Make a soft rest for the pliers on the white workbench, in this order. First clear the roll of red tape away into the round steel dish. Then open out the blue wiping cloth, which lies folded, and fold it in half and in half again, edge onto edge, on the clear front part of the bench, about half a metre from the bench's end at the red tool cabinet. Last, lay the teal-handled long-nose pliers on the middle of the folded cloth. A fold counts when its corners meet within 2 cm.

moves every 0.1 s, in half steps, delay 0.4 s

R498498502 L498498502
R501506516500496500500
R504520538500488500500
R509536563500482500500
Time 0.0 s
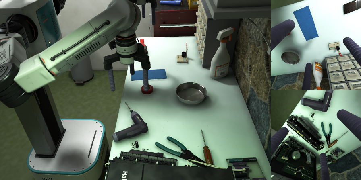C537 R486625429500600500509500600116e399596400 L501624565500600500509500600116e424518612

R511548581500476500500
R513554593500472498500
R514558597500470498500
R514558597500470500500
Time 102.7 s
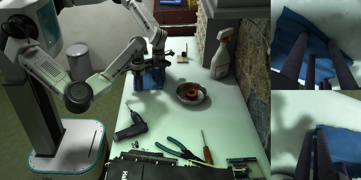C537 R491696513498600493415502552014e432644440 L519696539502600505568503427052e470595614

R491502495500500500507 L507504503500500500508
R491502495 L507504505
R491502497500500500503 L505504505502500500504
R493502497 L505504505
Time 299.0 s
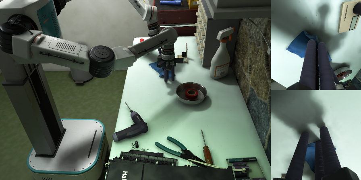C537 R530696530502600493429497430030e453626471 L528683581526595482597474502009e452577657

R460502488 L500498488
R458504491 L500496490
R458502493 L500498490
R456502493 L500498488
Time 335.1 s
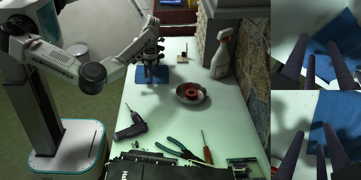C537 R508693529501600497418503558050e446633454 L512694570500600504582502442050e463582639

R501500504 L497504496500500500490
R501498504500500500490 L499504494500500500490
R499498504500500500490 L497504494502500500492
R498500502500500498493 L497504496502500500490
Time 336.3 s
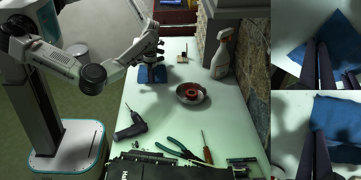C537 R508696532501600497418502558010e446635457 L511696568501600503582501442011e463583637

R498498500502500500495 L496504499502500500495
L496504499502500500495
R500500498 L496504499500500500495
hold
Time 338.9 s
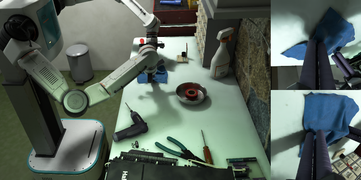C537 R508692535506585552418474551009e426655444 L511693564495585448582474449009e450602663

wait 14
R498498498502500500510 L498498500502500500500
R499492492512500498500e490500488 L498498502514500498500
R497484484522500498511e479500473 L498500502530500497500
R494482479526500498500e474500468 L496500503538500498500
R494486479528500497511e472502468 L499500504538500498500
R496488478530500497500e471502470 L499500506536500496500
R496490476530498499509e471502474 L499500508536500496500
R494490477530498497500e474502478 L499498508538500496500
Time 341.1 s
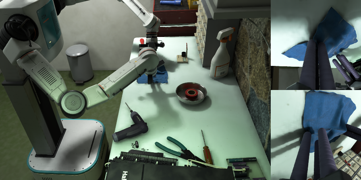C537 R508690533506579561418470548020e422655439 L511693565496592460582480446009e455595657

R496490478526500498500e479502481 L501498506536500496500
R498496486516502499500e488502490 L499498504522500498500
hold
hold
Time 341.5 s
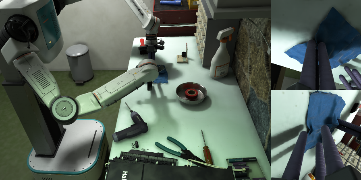C537 R508688528507564577417461539040e415655432 L511694566499599487582494443009e461586645

L498498502
hold
hold
R496492503478498502500
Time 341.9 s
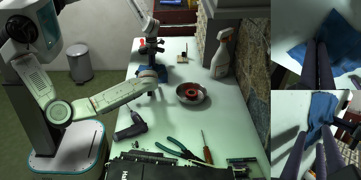C537 R508687525508556583417458536040e413655431 L511694567500600501582500442009e463583639

R497486505458498503500
R501482506452500504500
R499492506450500506504
R499496508450500504500
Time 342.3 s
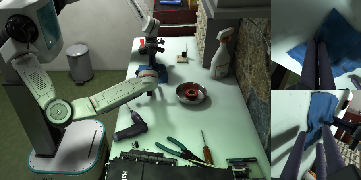C537 R507688525508557581417459537040e415653430 L511694567500600500582500442009e463583639

R499500508450500504508
R500504510450500504500
R500508512450500504504
R500510512450500504500
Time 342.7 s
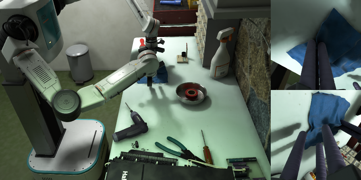C537 R508686527505583556418472549041e428640432 L511694567500600500582500442009e463583639

R500510510452500504500
R500514510462500502500
R499520508474500502500
R497524507486500502500
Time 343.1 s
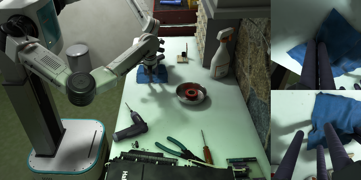C537 R508687529502598521418489556052e443627444 L511694567500600500582500442009e463583639

R497526505496500501503
R496524501
R498520498500500498494
R498510502
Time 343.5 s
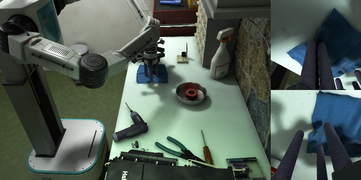C537 R508691531499600496418502558052e450622455 L511694567500600500582500442009e463583639

R499504504500500500490
R499504504500500500490
R498504502500500500490
R498504502500500500490
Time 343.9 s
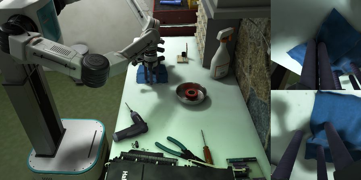C537 R508696531500600495418503558055e450624456 L511694567500600500582500442009e463583639

R498504502500500500490
R499504504500500500490
R499504504500500500490
R497504505
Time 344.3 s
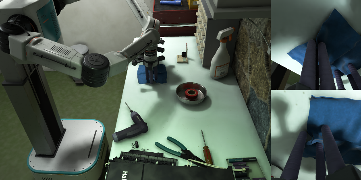C537 R508696533499600495418502558034e450624457 L511694567500600500582500442009e463583639

R497504505500500500492
R497504505500500500492
R498504502
R498504500500498500495
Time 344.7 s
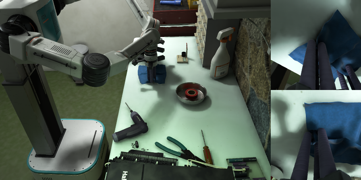C537 R509696533500600495419502558016e450624458 L511694567500600500582500442009e463583639

R498504500500498500495
R498504500500500500495
hold
hold
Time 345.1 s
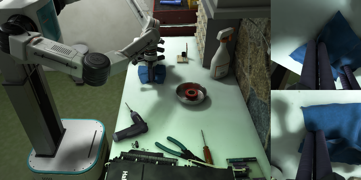C537 R509696534500600495419503558009e451624458 L511694567500600500582500442009e463583639

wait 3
R498496500502500500500 L498492500
R498488498 L498486500
R498482498 L498484500
R498480498 L498484498
R496480499 L498484498
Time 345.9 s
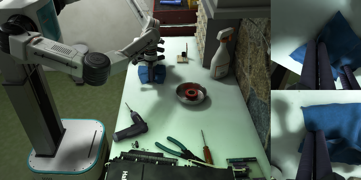C537 R509696534500600495418503558009e451624458 L511694567500600500582500442009e463583639

R496482499 L498486500
R498482500502500500500 L498486500
R500482500 L498486500
R498482498 L498484500
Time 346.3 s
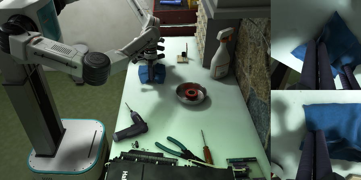C537 R509693534500600495418502558009e451622457 L511691567500600500582500443009e462581640

R497482496 L498486500
L498490498
hold
R498498500
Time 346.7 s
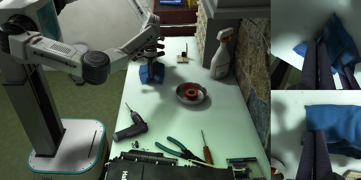C537 R508689534500600496418502558009e451621457 L511688567500600500582500442009e461579640

hold
hold
hold
R496490499501500504500 L496490501500500502500
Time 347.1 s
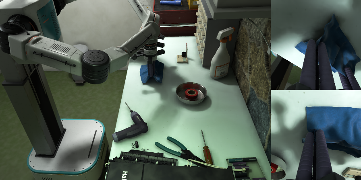C537 R508688534500600496418502558009e451620456 L511686567500600500582500442009e461579640

R494482499501500508500 L494482501501502506500
R494478499501500508500 L494478501501500508500
R496480499501500508500 L494478499501500508500
R494478499501500508500 L496478499501500508500e503506495
R494478499501500508500 L496478501501500508500e503506495
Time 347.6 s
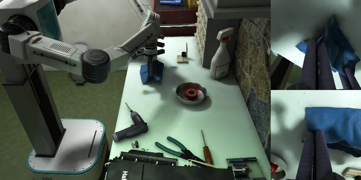C537 R508686534497600497418499558009e451619457 L511685568498600500581502442009e461578640

R492480499500500510500 L492480503500500512500
R490480500501500516500 L492480501501500516500
R490480500501500520500 L490480500503500520500
R490480500502500524500 L488480500504500524500
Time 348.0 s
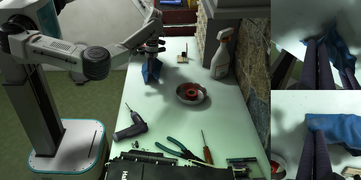C537 R507681534491600498419494558009e452616458 L510680568492600501581507442009e461577640

R488480500502500526500 L488480500502500526500
R488480500504500524500 L488480500502500524500
R490488500502500514500 L490488500500500514500
hold
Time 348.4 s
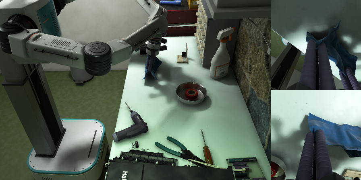C537 R505678534476597498420481558009e454612462 L508676568477597503579520442009e463577636

hold
hold
hold
hold
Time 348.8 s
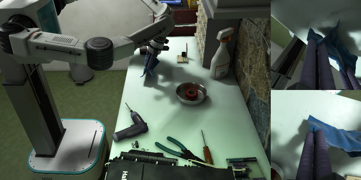C537 R504675534465594500423472557009e455610465 L507674568466594503576529443009e464578632

R498498500
hold
hold
hold
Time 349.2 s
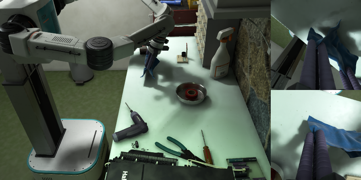C537 R504675534465594500423472557009e455610465 L507674568466594503577529443009e464578632

hold
hold
hold
R504500497498500486500 L504498499500500488500
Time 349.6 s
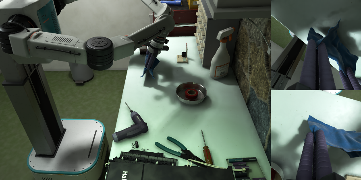C537 R504675534466594500423472557009e455610465 L507674568466594503577529443009e464578632

R508500497497500472500 L510500498500500474500
R508498499499500468500 L510500498499500468500e487490531
R510498498499500468500 L510498498496500466500
R512502498497500468500e490518477 L512500500497500468500
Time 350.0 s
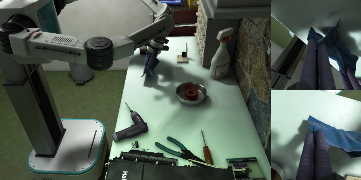C537 R505675534469595499422475557009e455610464 L508674568469595503577527443009e463577633

R512502498497500468500 L512500498497500468500
R512500498497500468500 L512500498497500468500
R512498498497500468500 L512498498497500468500
R512500498497500468500 L512498498497500468500
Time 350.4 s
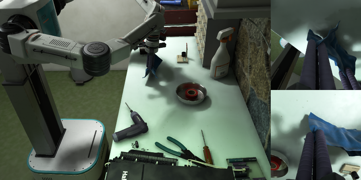C537 R507676534493600497418496558009e453613456 L511675568494600501582506442009e460574641

R512500498497500468500 L512500498497500468500e492498515
R512500498497500468500 L512500498497500468500e493502517
R512500498497500468500 L512500498499500468500e496502511
R512502498499500468500e488528488 L512500498498500466500
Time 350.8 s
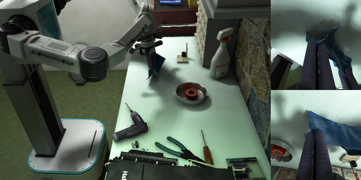C537 R510676533518598495420518558009e450615451 L514675568518598499580485442009e457570645

R512500498499500468500e484542490 L512500498496500466500
R512498496497500468500e485544492 L512498498497500468500
R510498498497500470500e485540496 L510500498497500470500
R504498499499500482500e492524501 L506500499499500480500
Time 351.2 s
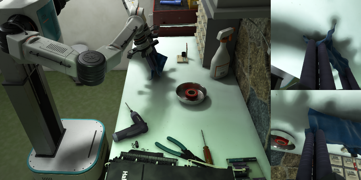C537 R513676533541591493427537557009e448618448 L517675567541591497574465443009e455570648

R500498500 L502496500
R500500500500500498500
hold
R498498498
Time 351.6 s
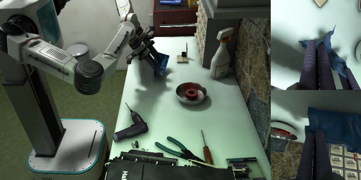C537 R516676533558581491436552556009e445626446 L519676567559581495565449444009e455573650

hold
hold
hold
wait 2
R486498500499500494500e492520499 L488502500499500494500
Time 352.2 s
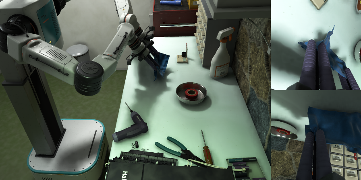C537 R516677533558581491436552556009e445626446 L519675567559581495565449444009e455573650

R476500502498500486500e485536496 L476506502500500488500
R472500503497500484500e484540499 L472506503499500484500
R472500501499500484500e481538497 L472506501499500484500
R472502501500500486500e479538497 L472508501498500486500
R470504501498500490500e480538501 L470510501498500490500
R470504503499500492500e480538503 L468508503499500492500
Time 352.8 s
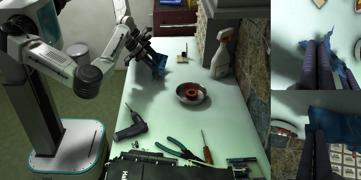C537 R512677533564576491440558556009e442632446 L515677567565576494561444444009e455576652

R470504503499500492500e480538503 L468508503501500492500
R470504501499500492500e478538504 L470508501501500492500
R472502503499500492500e478536504 L474508500499500492500
R482502501e487522504 L482504501
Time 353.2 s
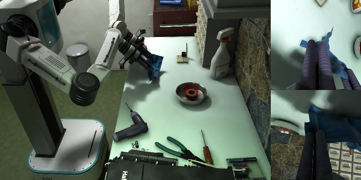C537 R506678534570571490445562555009e438640445 L509679568571570493556438445009e455580653

hold
hold
hold
hold
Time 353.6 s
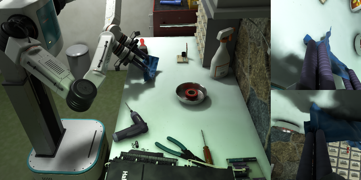C537 R501679534574567490448565555009e434646445 L504681568574567493553435445009e455583654

hold
hold
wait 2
R496498499493496493500e494512503 L496504501
R492498499486490486500e488520502 L492508501502500498500
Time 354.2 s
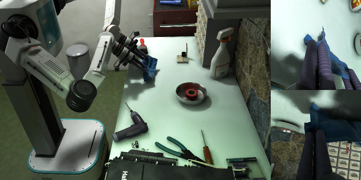C537 R501679534574567490448565555009e434646445 L504681568574567493553436445009e455583654

R490498500481488485500e492512499 L488510502
R490498500481488485500e498500498 L488508502499500496500
R490498500481490485500e502496498 L490508502
R490498500481490485500 L490510502500500498500
R490498500481488485500 L490510502
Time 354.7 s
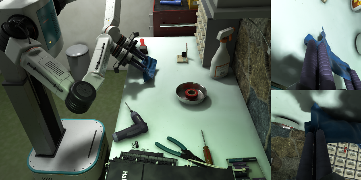C537 R500679534579560489450574545009e432648445 L503682569575566494553435445009e456584654

R492498499484490487500 L490508502500500498500
R494498499490494491500 L492504501500500498500
hold
hold
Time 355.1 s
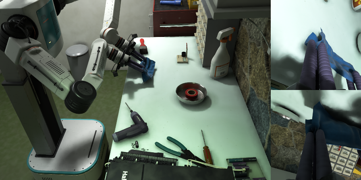C537 R498679534586549488456585530009e433647445 L501685569576565493551434445009e456587654

hold
hold
hold
hold
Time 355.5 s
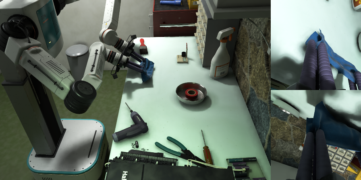C537 R497679534588545488458587525009e433647444 L500686570576564493551434445009e456588654

hold
hold
hold
hold
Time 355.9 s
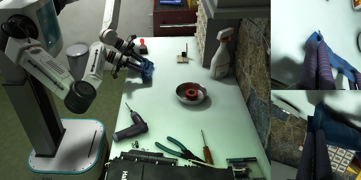C537 R497679534588545488458587525009e433647444 L500686570576564493551434445009e456588654

R498498500498498498500 L498498498
R492500499487494496500 L496500499
R488502500479490493500 L492502499
R484502501476490492500 L488502500
R482502501476490492500 L488502500
R478506504485494496500 L490502500
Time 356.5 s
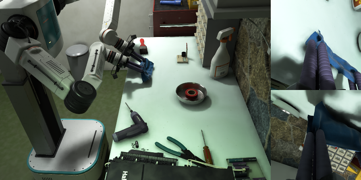C537 R497679534589545488459588523009e433646444 L500686570576564493551434445009e456588654

R474512504 L490504500
R472514505 L490504502
R474510502 L490502502
R484506501
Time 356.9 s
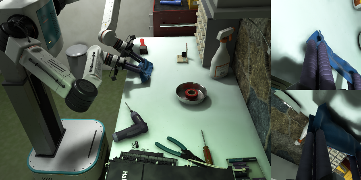C537 R494680535592538488463593504009e435645445 L498686570576564493551434445009e456589654

hold
hold
R498498500
hold
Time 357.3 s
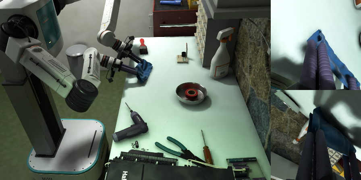C537 R489683536592538488462593503009e434647446 L496687570576564493551434445009e456590654

hold
R494506499509504507500 L494502499
R489514498518510513500 L492506499
R489516498523510516500 L490508500500500502500
R490516500523510516500 L490508500
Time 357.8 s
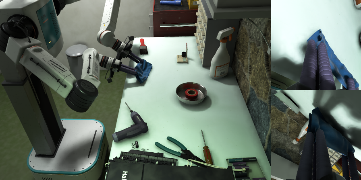C537 R489683536592538488462593503009e434647446 L496687570576564493551434445009e456590654

R492516499521512517500 L490508500500500502500
R492516499519512517500 L490506502
R494516499519512519500 L490508502500500502500
R494516499520512521500 L490508502
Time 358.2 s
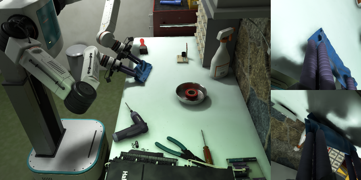C537 R487687536586550488453586521009e432649445 L495689570575565493552434445009e457591653

R496516499517512519500 L492508499500500502500
R496514499517512517500 L492506499
R498508498510506511500 L494504501
R498502498503502504500 L496500501
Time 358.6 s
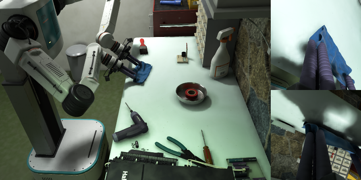C537 R486691536576564489444574538009e429652445 L493691570575566493552435445009e457592653

R498498500
hold
hold
R496494499500500500511 L498494500500500500511
